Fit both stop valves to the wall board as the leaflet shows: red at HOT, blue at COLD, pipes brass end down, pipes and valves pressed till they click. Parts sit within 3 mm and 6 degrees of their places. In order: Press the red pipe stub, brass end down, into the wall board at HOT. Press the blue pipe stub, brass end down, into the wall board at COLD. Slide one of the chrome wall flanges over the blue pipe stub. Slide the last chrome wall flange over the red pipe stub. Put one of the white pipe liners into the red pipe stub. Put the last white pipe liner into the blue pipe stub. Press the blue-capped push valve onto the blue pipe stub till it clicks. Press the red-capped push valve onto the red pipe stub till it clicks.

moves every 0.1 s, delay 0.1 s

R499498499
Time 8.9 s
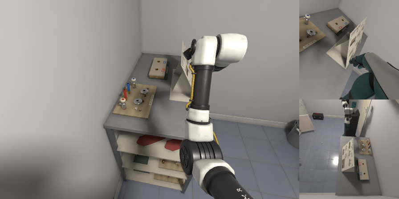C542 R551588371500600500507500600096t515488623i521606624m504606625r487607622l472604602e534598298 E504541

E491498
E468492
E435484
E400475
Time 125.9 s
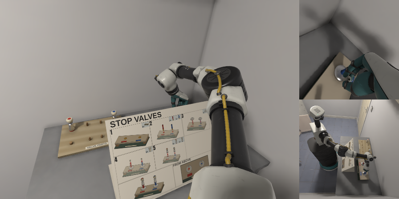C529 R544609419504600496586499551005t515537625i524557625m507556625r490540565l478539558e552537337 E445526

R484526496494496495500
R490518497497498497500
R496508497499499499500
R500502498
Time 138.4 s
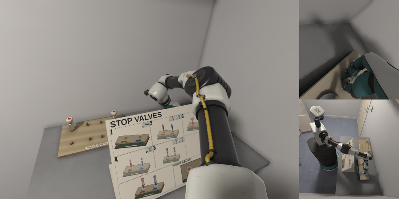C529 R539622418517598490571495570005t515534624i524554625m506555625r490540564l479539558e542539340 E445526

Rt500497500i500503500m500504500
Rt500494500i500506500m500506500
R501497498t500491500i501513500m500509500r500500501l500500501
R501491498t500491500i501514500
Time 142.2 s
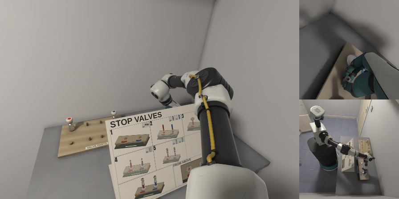C529 R539622418500600500592500540005t515536624i524558626m506555625r490540564l479539558e544540339 E445526

hold
R506485499
R511471501500501500500
R515455503500503501500
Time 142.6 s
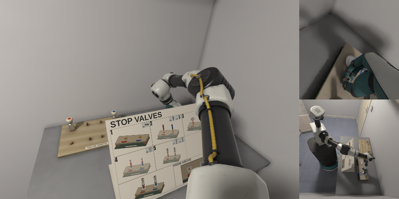C529 R541619418500600500592500540005t515536624i524557625m507555625r490541564l479539558e545539339 E445526

R518449505500504501500
R527459507501505498500
R534478507502505496500
R530496505502504495500
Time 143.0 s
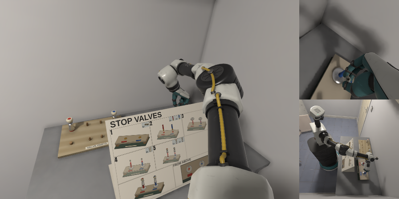C529 R548603421501600501594499535005t515536624i524557625m507555625r490541564l479539558e549536337 E445526

R519504502
R508504499501501498500
hold
hold
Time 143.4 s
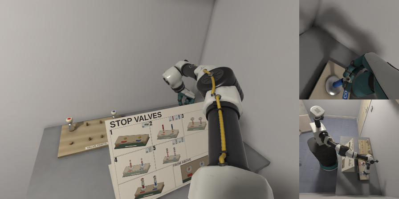C529 R555605423505600502594495532005t515536624i524557625m507555625r490541564l479539558e550538337 E445526

hold
hold
R501499498497500499500
R501500498494500499500
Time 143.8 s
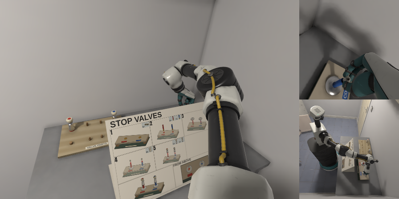C529 R555605423505600502595495532005t515536624i524557625m507555625r490541564l479539558e550538337 E445526

R500499499
R499498498
hold
hold
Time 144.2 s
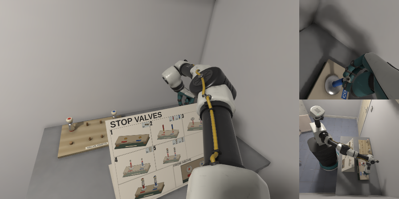C529 R555605423506600497594496533005t515536624i524557625m507555625r490541564l479539558e545539339 E445526

hold
hold
R500499497
R500500497
R500501497
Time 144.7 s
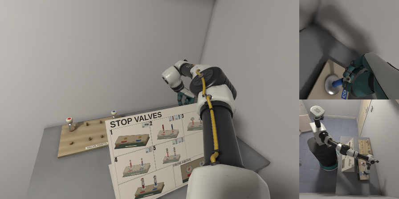C529 R555605423506600497594496533005t515536624i524557625m507555625r490541564l479539558e545539339 E445526

R501501497
R501501497
R501502497
hold
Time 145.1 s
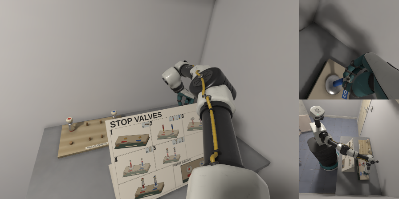C529 R556606423506600497594496533005t515536624i524557625m507555625r490541564l479539558e545539339 E445526

hold
hold
Rt500501500
Rt500501500m500499500
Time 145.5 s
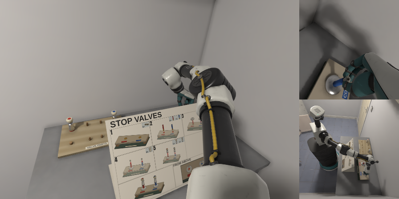C529 R556607423506600497594496533005t515536624i524557625m507555625r490541564l479539558e545540339 E445526

Rt500498500i500502500m500502500
Rt500496500i500505500m500505500
Rt500492499i500508500m500511500r500500501
R500498497t500494500m500511501l500500501
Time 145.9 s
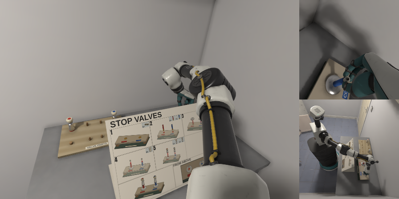C529 R556607423506600497594496533009t515534625i524559625m507556624r490541564l479539558e545540339 E445526

Rt500497500m500506501r500500502
hold
hold
Rm500499500
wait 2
R500494497
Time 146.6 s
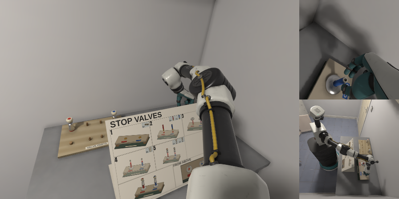C529 R555607423506600497594496533022t515528624i524565625m507565625r490541566l478539559e545539339 E445526

R500489497
R500487497
hold
hold
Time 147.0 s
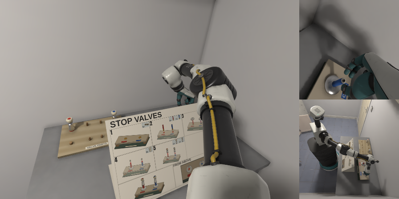C529 R555604423506600497594496533022t515528624i524565625m507565625r490541566l478539559e546539339 E445526

hold
R488493499500495500500t500494500i500506501m500506500
R475487501500490500500t500492500i500509501m500509500
R462485502500484500500t500493500
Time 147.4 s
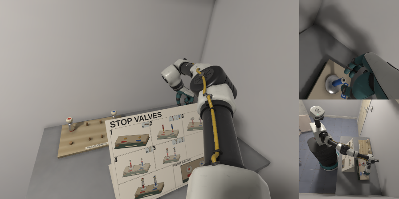C529 R553603423506600497593496536028t515525624i524569625m507569625r490541566l478539559e545538339 E445526

R456489501499482500500
R453494501499480501500
R452498500500479502500
R453501499500479502500
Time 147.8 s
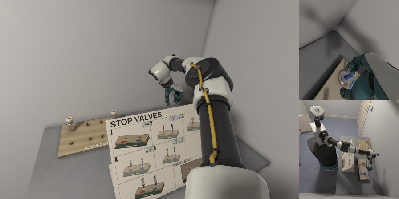C529 R536600425506600497582496558039t515520624i524574626m507574625r490541566l478539559e541533338 E445526

R453501498500480502500
R453502497500480502500
R453502496500480502500
R453502495500479501500
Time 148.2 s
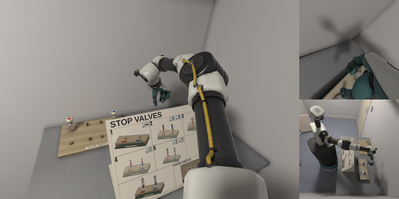C529 R518601425505600498563498577039t515520624i524574626m507574625r490541566l478539559e536529338 E445526

R454503494500479501500
R454502494500479502500
R455502493499480502500
R454502492499480502500
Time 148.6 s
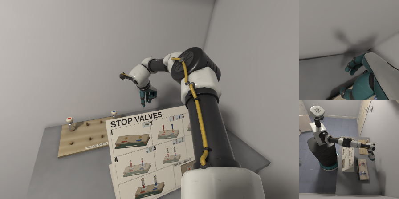C529 R500603423504600499539499592039t515520624i524574626m507574625r490541566l478539559e530527337 E445526

R454503490500480502500
R454503489500479502500
R455503489500480502500
R456503488500480502500
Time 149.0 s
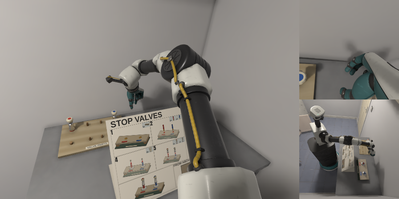C529 R482605420503600499513501599039t515520624i524574626m507574625r490541566l478539559e524526337 E445526

R457504488500480502500
R458503488500480502500
R461503489500481502500
R472504491501486502500
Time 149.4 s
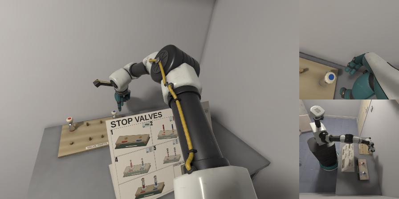C529 R465607417501600499487501599039t515520624i524574626m507574625r490541566l478539559e517526337 E445526

R484505493501492501500
R494503496
R498500498500499501500
hold
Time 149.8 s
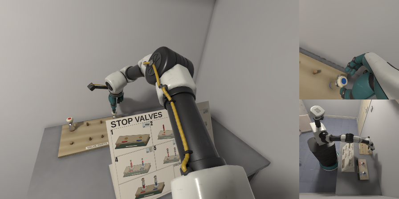C529 R459609415501600500477500597039t515520624i524574626m507574625r490541566l478539559e514527337 E445526

R501498498
hold
R501502498
R500510498
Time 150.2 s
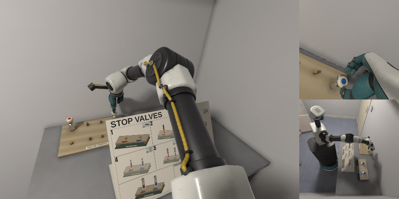C529 R458609415500600500476500597039t515520624i524574626m507574625r490541566l478539559e514527337 E445526

R501514498
R500513498
R501507498
hold
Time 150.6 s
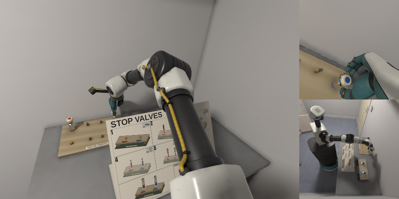C529 R459614415500600500476500597039t515520624i524574626m507574625r490541566l478539559e513530337 E445526

hold
R500498498
hold
Rt500506500i500493500m500495500
hold
Rt500506500i500493500m500494500
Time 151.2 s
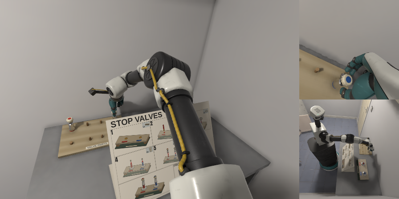C529 R458615415500600500476500597036t515521624i524572626m507573626r490541566l478539559e512530338 E445526

Rt500504500i500493500m500494500
Rt500504500i500493500m500494500
Rt500501499i499497499m500499499
Rt500507498i499497498m500498498r500500499
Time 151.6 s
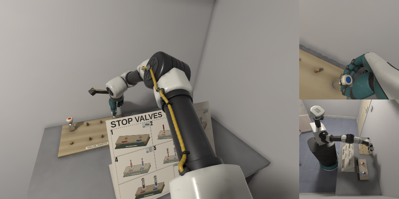C529 R458615415500600500476500597024t515526625i524564626m507566626r490541566l478539559e512530338 E445526

Rt501513497i499495498m499496498r500500497l501500498
Rt502516496i499493498m499494498
Rr500500497l501501497
Ri499491498m500493498r499500497
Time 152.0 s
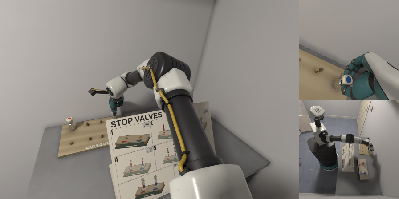C529 R458615415500600500476500597023t515528624i524564626m506566625r491541564l479539558e512530338 E445526

Rl500500498
Rr500500497l500500498
hold
Rr500501497l500501498
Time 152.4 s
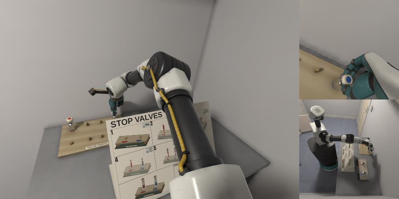C529 R458615415500600500476500597022t515528624i525564626m506566625r490541560l479540555e512530338 E445526

hold
R501497498r500501498l500501498
hold
hold
Rr499501499l500501499
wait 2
R500489498
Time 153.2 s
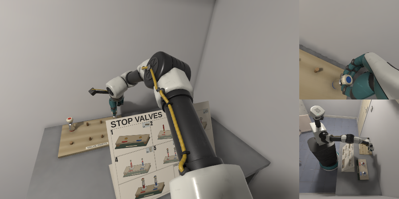C529 R459615415500600500476500597022t515528624i525564626m506566625r490542556l478542551e513530338 E445526

R501479498500499500500
R507467496500498500500
R515459493500496500500
R524453490500494500500
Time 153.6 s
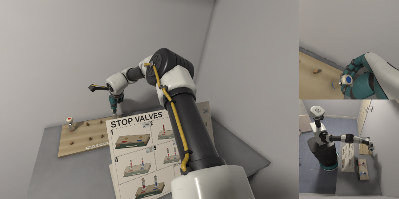C529 R459609415500600500475500597022t515528624i525564626m506566625r490542556l478542551e515527337 E445526

R530451488500493500500
R531454487500493500500
R528460488500494499500
R521470490500495499500
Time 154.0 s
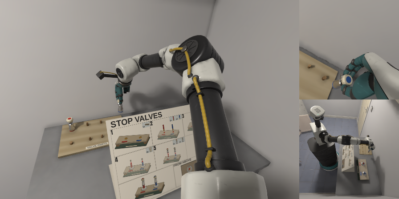C529 R469592411499600500467500595022t515528624i525564626m506566625r490542556l478542551e532520334 E445526

R514479493
R507488496500498500500
hold
hold
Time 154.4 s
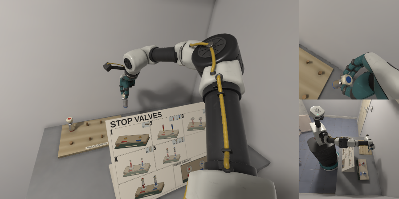C529 R475583409500600500463500593022t515528624i525564626m506566625r490542556l478542551e540518332 E445526

hold
B499498499
B497493494
B493486488
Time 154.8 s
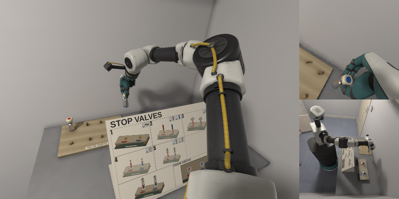C529 R476583409500600500462500593022t515528624i525564626m506566625r490542556l478542551e541518332 E445526

B490479482
B487472477
B484467473
B482464470
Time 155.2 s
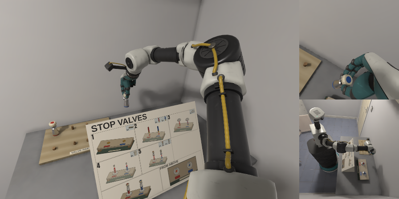C529 R476583410500600500463500593022t515528624i525564626m506566625r490542556l478542551e539519331 E445526

B481463468
B482463468
B482464469
B484467471
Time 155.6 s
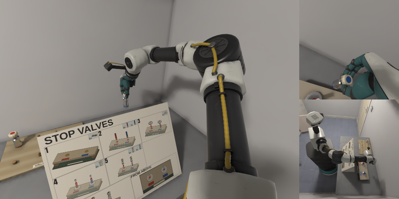C529 R475583409500600500462500593022t515528624i525564626m506566625r490542556l478542551e538519331 E445526

B486472476
B489477481
Ri498491497m500494498 B493484487
B497492493
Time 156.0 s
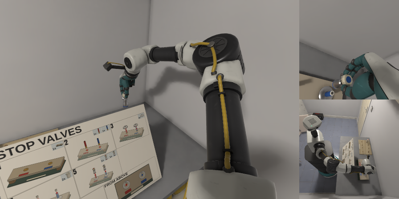C529 R475583409500600500462500593022t515528624i525564626m506566625r490542556l478542551e538518331 E445526

hold
hold
R500498498
hold
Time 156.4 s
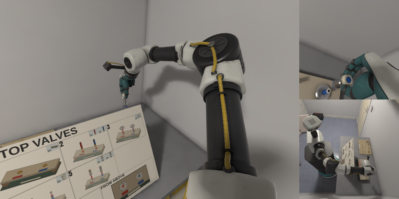C529 R475583409500600500462500593022t515528624i524564626m506566625r490542556l478542551e541518332 E445526

hold
hold
hold
hold
